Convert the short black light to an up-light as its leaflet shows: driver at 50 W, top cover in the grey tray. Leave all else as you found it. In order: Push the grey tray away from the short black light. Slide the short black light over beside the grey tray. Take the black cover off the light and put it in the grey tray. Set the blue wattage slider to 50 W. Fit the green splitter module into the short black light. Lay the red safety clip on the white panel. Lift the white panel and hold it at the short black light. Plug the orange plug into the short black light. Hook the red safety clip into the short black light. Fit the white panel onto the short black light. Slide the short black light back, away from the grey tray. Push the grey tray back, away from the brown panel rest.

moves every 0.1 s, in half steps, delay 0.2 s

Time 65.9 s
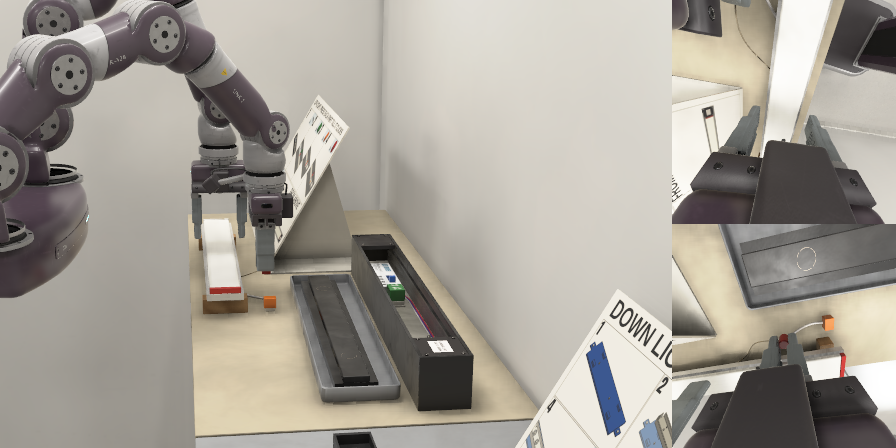C515 R473636680500600500514500401013e433536642 L451630709500600500401500485066e418512701

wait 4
R472486495
R445474492
R430476490
R428488489 L497498497
R443504489
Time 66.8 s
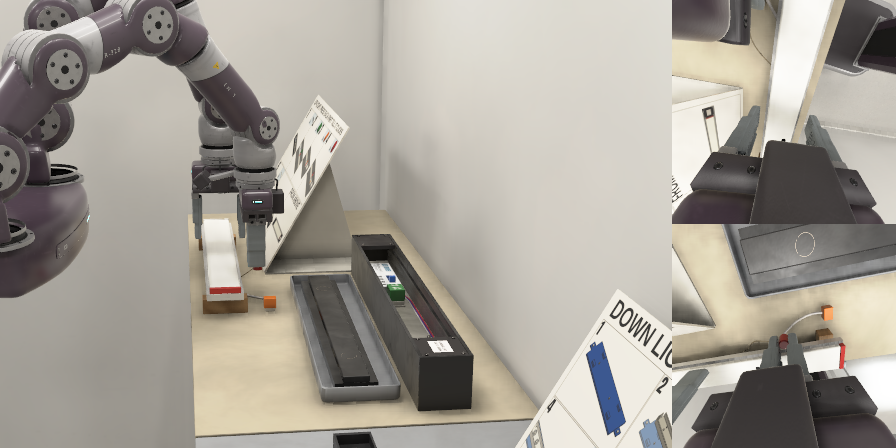C515 R468633680501600500514500401013e429531641 L451630709500600499401500485066e418512701

R464514492
R480512496
R492506497
hold
hold
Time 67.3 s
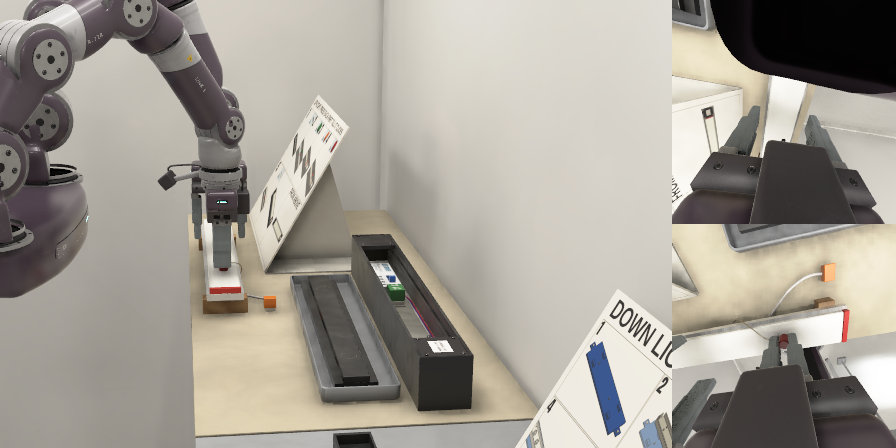C515 R455634678500600500514500401013e423527641 L451631709500600499401500485066e418512701

R497502497500500500514
R497500497500500500505
hold
R499498499
hold
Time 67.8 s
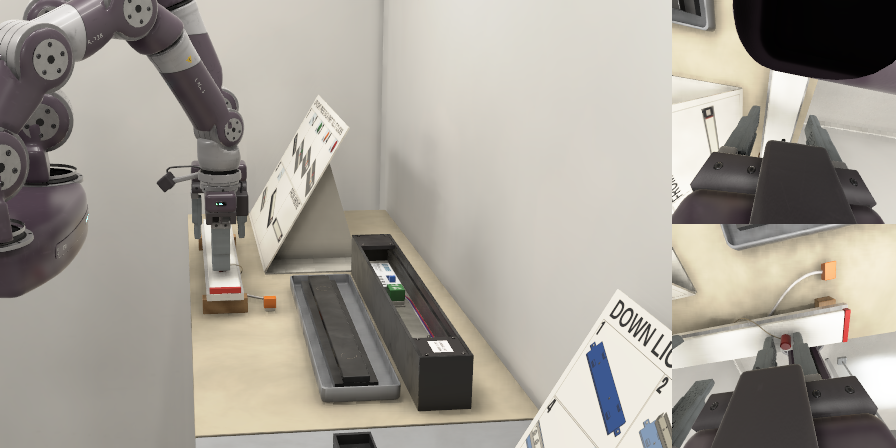C515 R455635678500600500514500401018e423527641 L451631709500600500401500485066e418512701

hold
hold
R499498499500500500513
hold
hold
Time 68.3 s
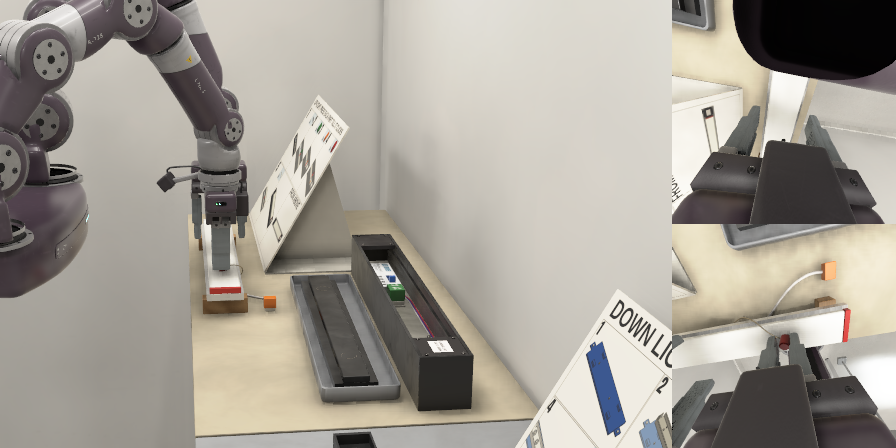C515 R455635678500600500514500401018e423527641 L451630709500600500401500485066e418512701

hold
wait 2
R499482499
R502468496
R514468485
R531474475
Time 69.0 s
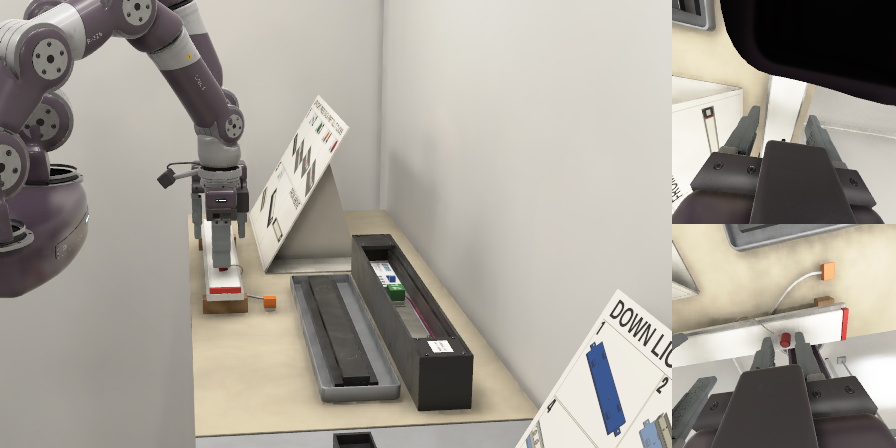C515 R455632678500600500514500401031e423526641 L451631709500600499401500485066e418512701

R550488463
R567502452
R573510446
R567516452
R545528466
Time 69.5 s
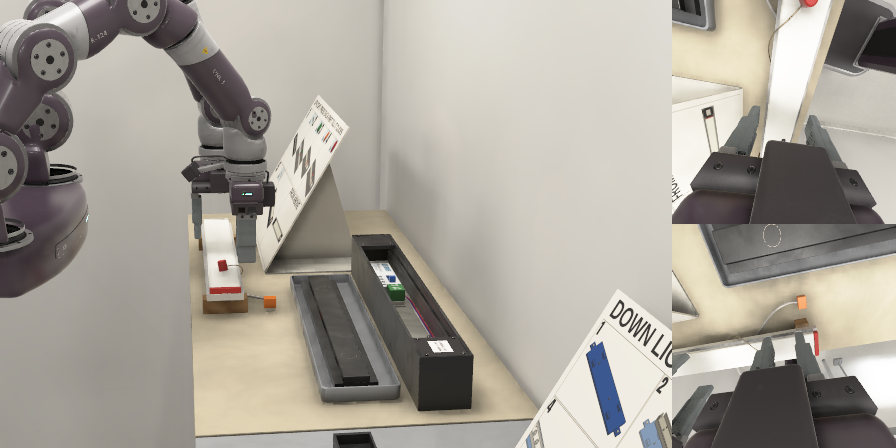C515 R468629669500600500514500401031e428525635 L451631709500600499401500485066e418512701

R521536481
R506526492
hold
hold
R499500499
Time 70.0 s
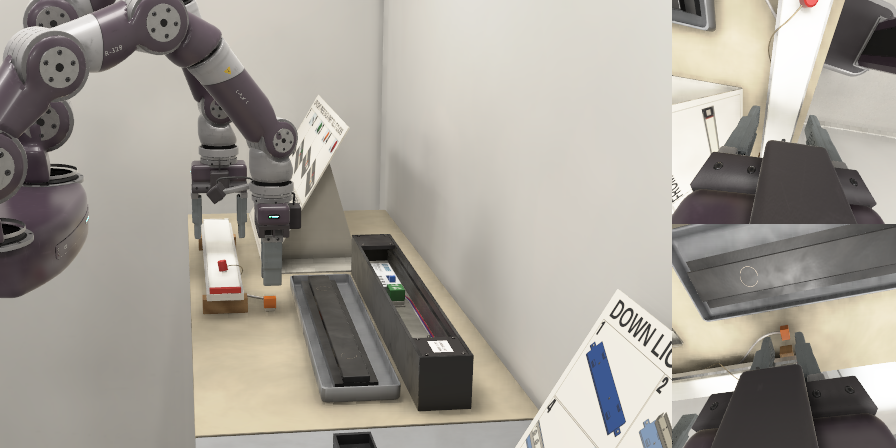C515 R477636663500600500514500401031e436531633 L451630709500600500401500485066e418512701

hold
hold
R497514497500502500503 L499514499503500500494
R498530494500504500500 L499530499
R499532496500502500495 L500532497
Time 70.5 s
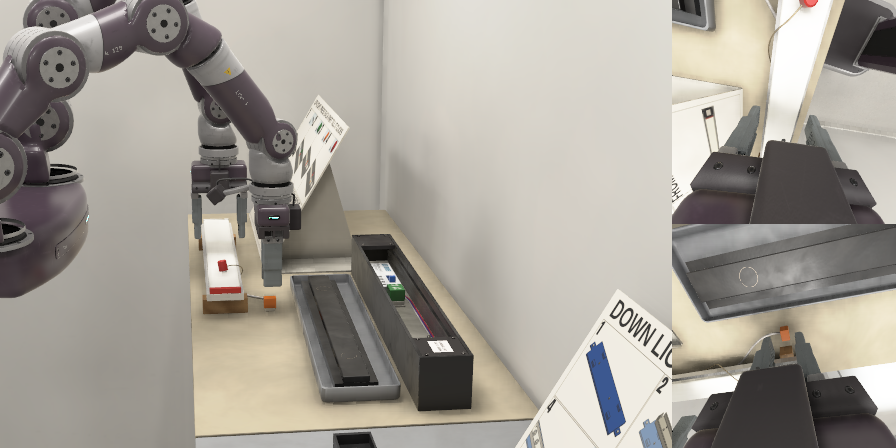C515 R477637663500600500514500401032e436531633 L451631709500600500401500485066e418512701

R499526499 L499526499
R497516500 L497516500
R497506500 L497508500
L497502497
hold
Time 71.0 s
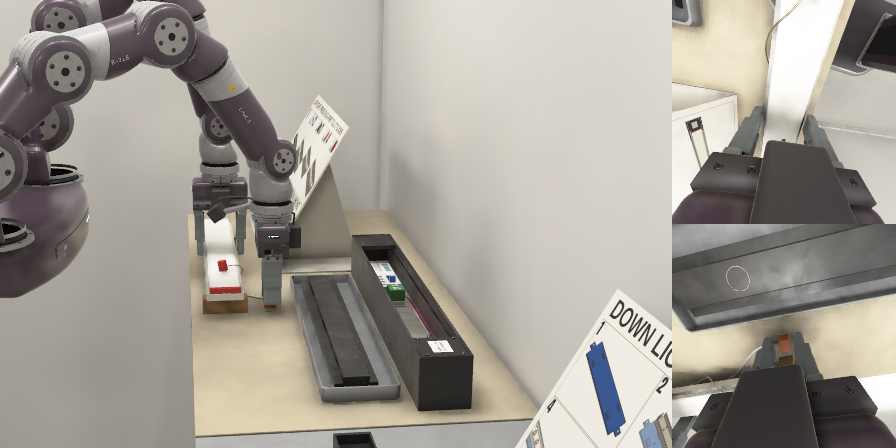C515 R477644663500600500513500401029e438536634 L451638709500600501401500485060e423517702

hold
R499500496500500500470 L499498499500500500460
L499498499500500500460
R499498499 L499498499500500500460
L499498499500500500490
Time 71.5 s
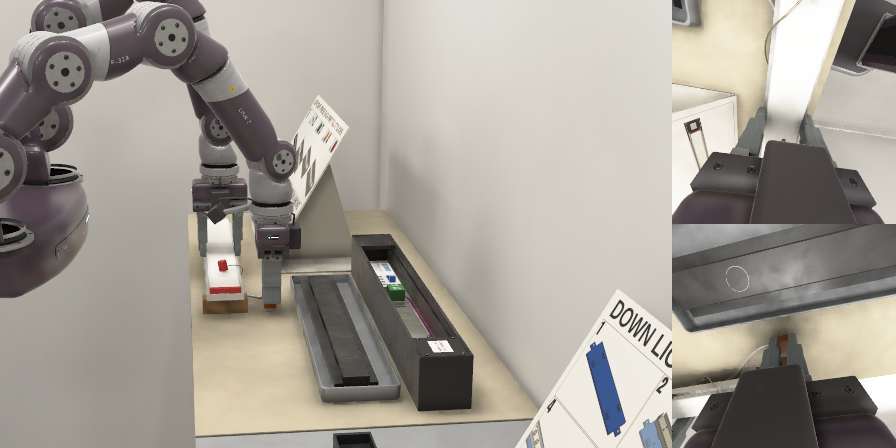C515 R477644662500600500513500401013e438536634 L451639709500600501401500485049e424518702

L499496499500500500490
R499492499 L499492499500500500490
R497484497 L499486499
R497474497 L497478497
R499468499 L497472497
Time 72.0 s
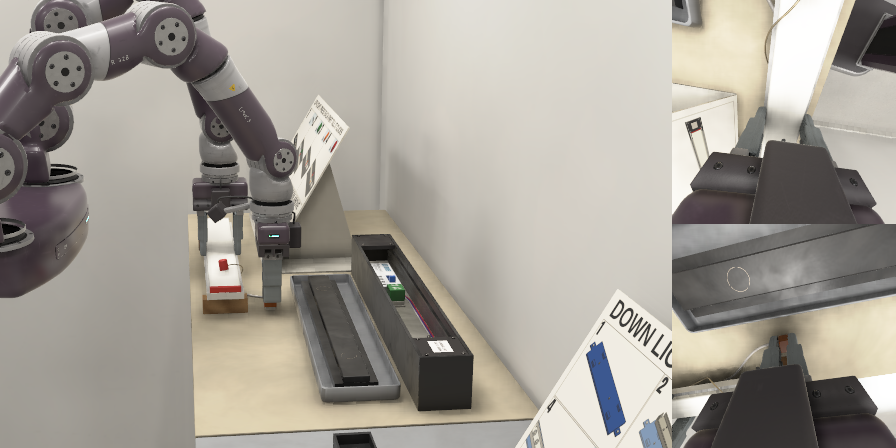C515 R477643662500600500513500401013e438536634 L452638709500600501401500485050e424517702

R499466499 L499470499
R497470500 L499472499
R497480497 L499482499
R497492497 L499490499
R499498499
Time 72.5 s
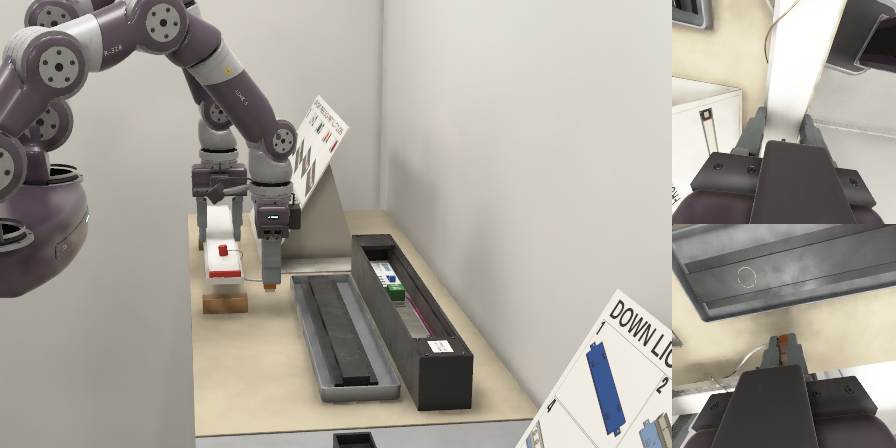C515 R477635663500600500513500401013e436531633 L451631709500600501401500485050e419513701

hold
hold
hold
R497492487 L501492489500502500500
R496486474 L501486477500504500500
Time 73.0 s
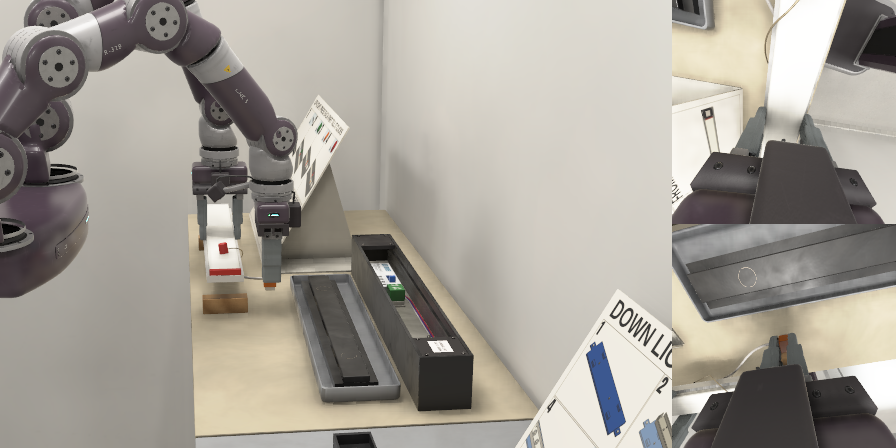C515 R477635662500600500513500401013e435530633 L451631709500600500401500485050e419513700

R495478461 L504480465500506500500
R492474449 L506474452499508499500
R487466434 L507468438499510499500
R483462421 L506464428500512500500
R480462411 L505464418500514500500
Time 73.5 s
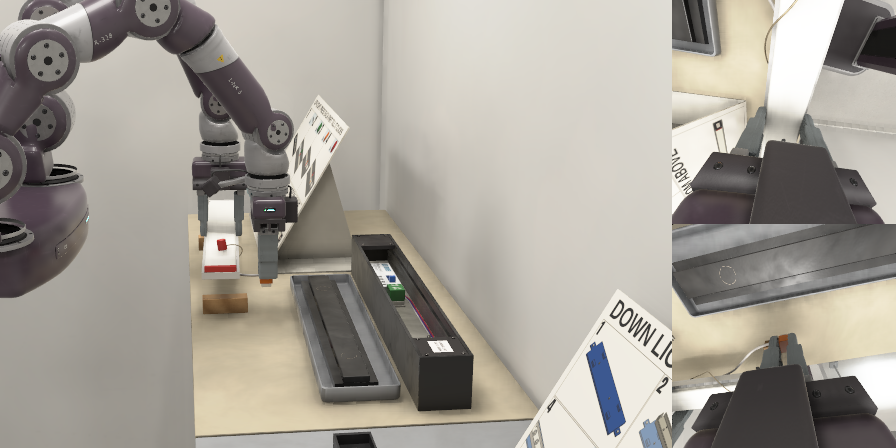C515 R476630653500600500513500401013e434525627 L453627700500600501400501490050e417511696

R479464407 L505466412499514501500
R479470404 L507472411497514500500
R482478404499498501500 L509478414497514500500
R489484406 L516486416499514501500
R496490408 L522492416499514501500
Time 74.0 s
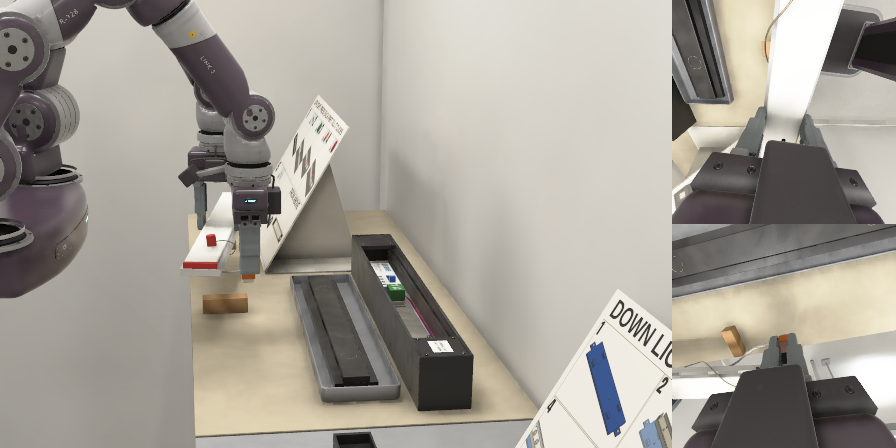C515 R471621628500600501513501401013e427514613 L455618678500600501400500503050e412507686

R504496414 L529496421497514500500
R510498421 L533496428499512499500
R514498434 L532498440499510499500
R514498447 L530498452497510500500
R512498462 L523498466
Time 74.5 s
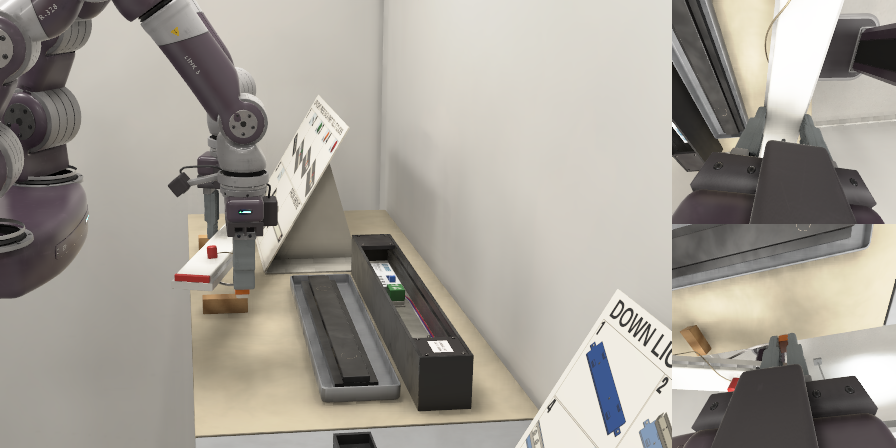C515 R472620605500600501514501401013e425511601 L462617656500600502401500516050e416510676

R507498475 L517498477499504499500
R502498487 L509498489
R500498497
hold
hold
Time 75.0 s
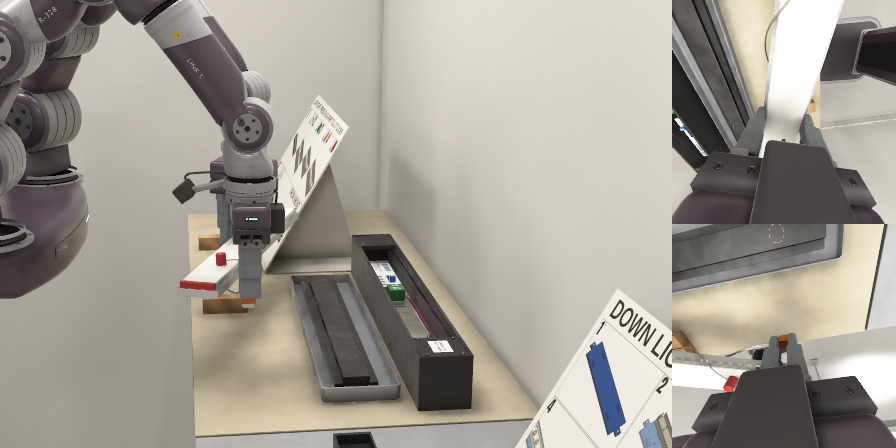C515 R475620597500600500514500401013e427512596 L468617649500600501402500520050e421513671

hold
hold
R497498503 L497496503
R498498504 L498496504
hold
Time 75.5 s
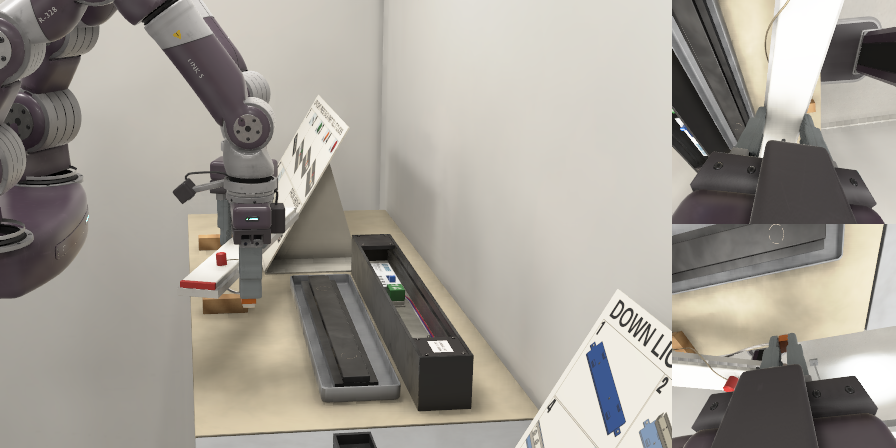C515 R475620597500600500514500401013e427512596 L468617649500600500402500520050e421513671

hold
hold
B503499500
B513497500
B526495501
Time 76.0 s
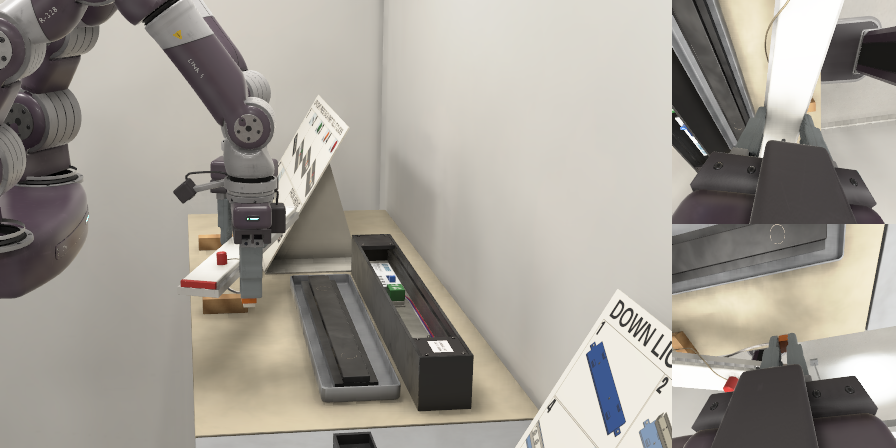C515 R475620597500600500514500401013e427512597 L468617650500600500402500520050e421513671

B538492501
L508502501 B548490501
B554489501
B557488501
B554489501
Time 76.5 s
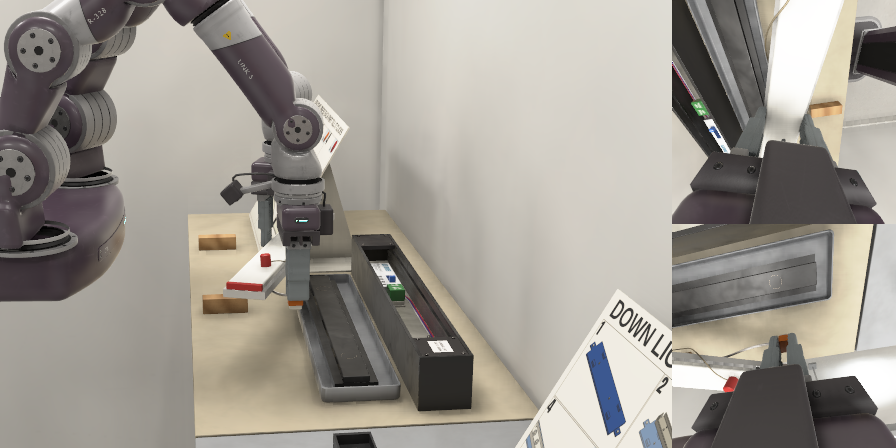C515 R494620595500600500514500401013e443512594 L487617647500600500402500520050e437514669

B550490501
B541491501
B530493501
B517497500
hold
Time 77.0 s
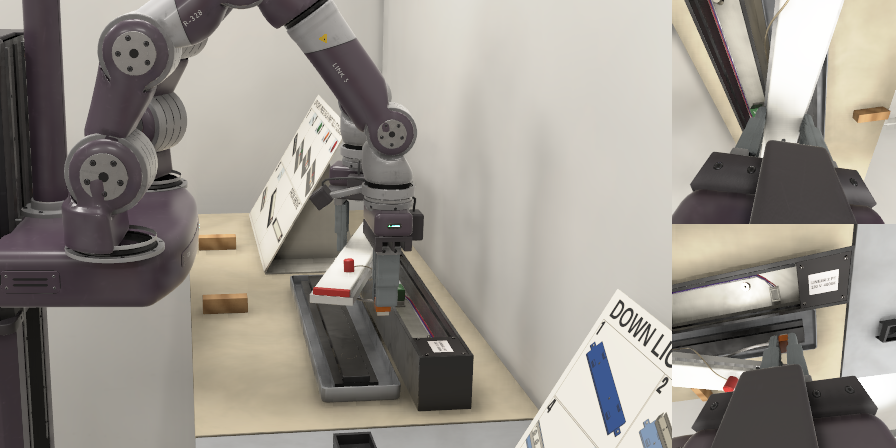C515 R522620591500600500514500401013e471512590 L514617643500600500402500520050e465513665

hold
hold
hold
hold
hold
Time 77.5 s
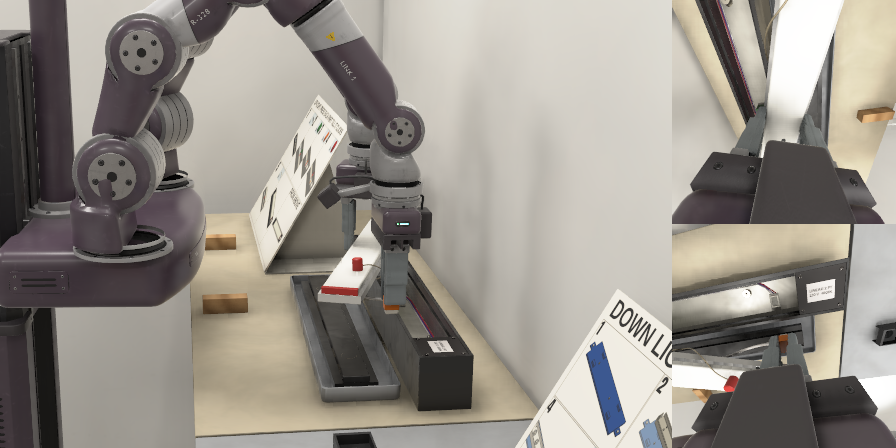C515 R523620591500600500514500401013e475512590 L516617643500600500402500520050e469513664

hold
hold
hold
hold
R510500505 L509498508
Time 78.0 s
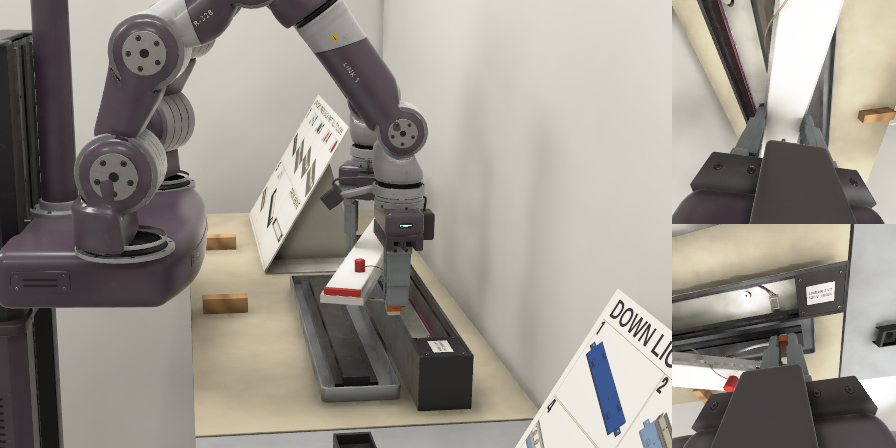C515 R524620591500600500514500401013e476512590 L516617643500600500402500520050e469513664

R518500508 L520498514
R525504510 L530502519
R529508512 L531506520
R529510512501502499500 L530506519
R522512510 L526506517
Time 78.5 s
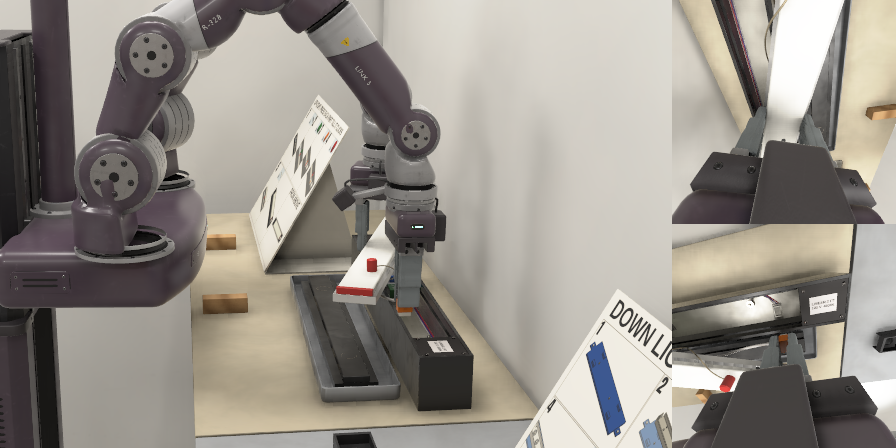C515 R529621592500600500514500401013e479514590 L522618646500600500402500520050e472515665

R514508506 L519504512499500499500
R510504505 L511502506
R505502503 L504500504
hold
L499498501
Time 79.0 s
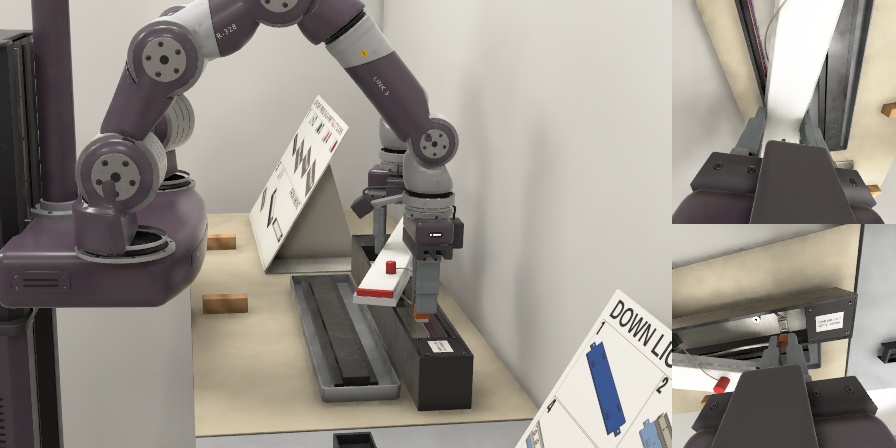C515 R534624594500600500514500401013e484518591 L528620649500600500402500520050e477518667

hold
hold
R499514501 L497504500
R497530503 L497512500
R497536503499500499500 L497516500
R497532500 L499514501
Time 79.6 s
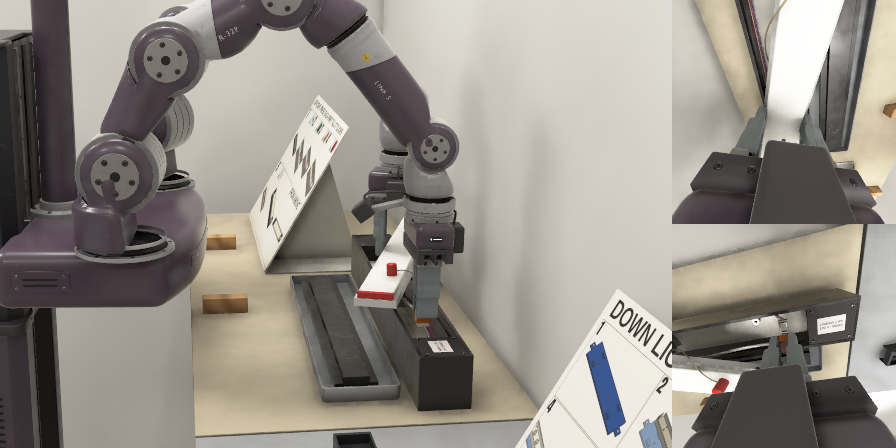C515 R534626594500600500514500401013e485519591 L528621649500600500402500520050e477518667

R497522500 L497508500500500500500
R499512501 L497502500
R497504503
R496500501 L497498503
hold
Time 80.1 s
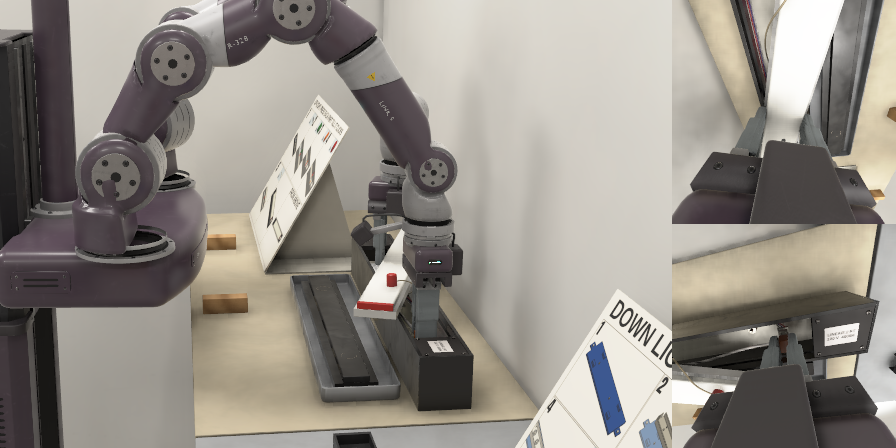C515 R534633595500600500513500401013e488523592 L528624649500600500402500520050e479520666

hold
hold
R499500501
R499502501
R499504501
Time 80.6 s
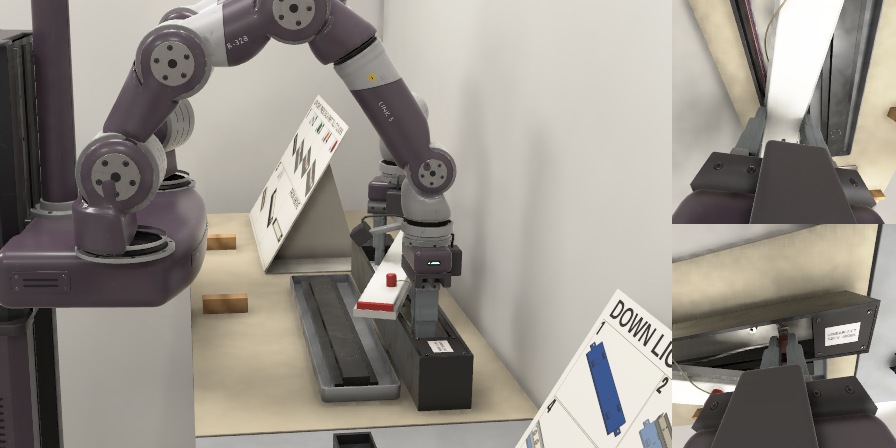C515 R534633595500600500514500401013e488523592 L528625649500600500402500520050e479520666

R499506501
R497506500
R499508499
R499508501
R499510501
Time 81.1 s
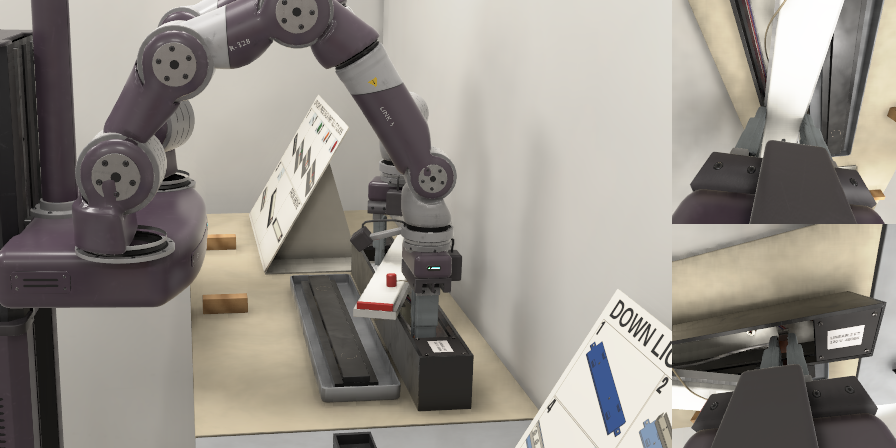C515 R534635595500600500514500401013e489524592 L528625649500600500402500520050e479520666

R499514501 L500498500
R500514500
R500512500500500500500
hold
hold
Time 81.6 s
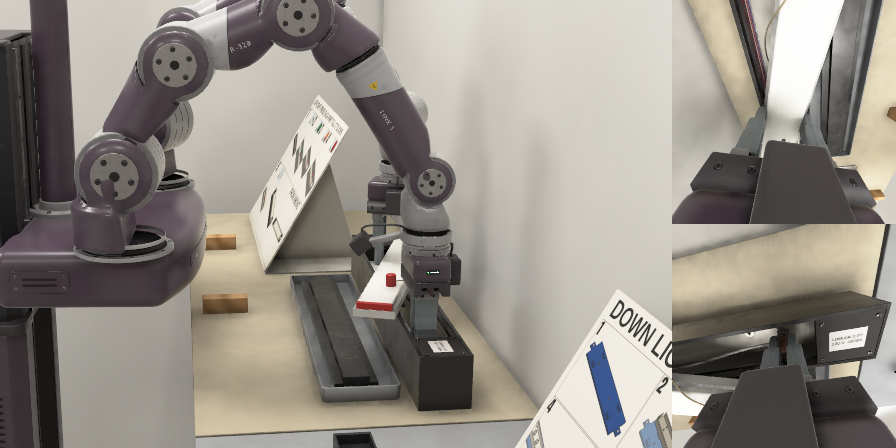C515 R534637595500600500514500401013e490525592 L527624649500600500402500520050e479520666

hold
R500506500
R499500501499500501515
R499498501499500501509
hold
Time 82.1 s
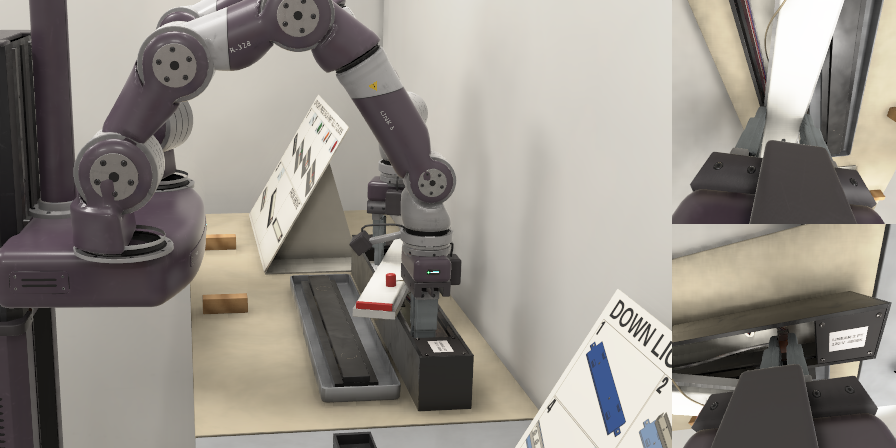C515 R534637595500600499514499401012e490525592 L527625649500600500402500520050e479521666

hold
hold
hold
hold
hold
